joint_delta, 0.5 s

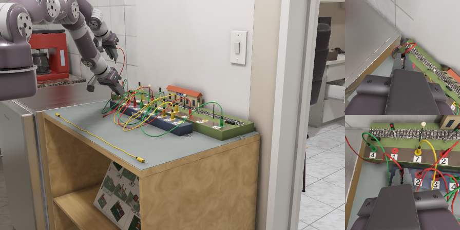R joints -42 74 6 59 -82 17 101, 592 206 80, 65 19 -74, 28 -96 0, 10. L joints 7 22 52 56 -58 21 77, 634 325 224, 55 37 -75, 55 -83 0, 9. Torso joints 821. Base. Camera -167 -1174 408, 58 77 -27, 80 -61 -1

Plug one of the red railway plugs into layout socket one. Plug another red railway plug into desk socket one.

R499521500478498500502491 L500500500500500500500491 B500500500
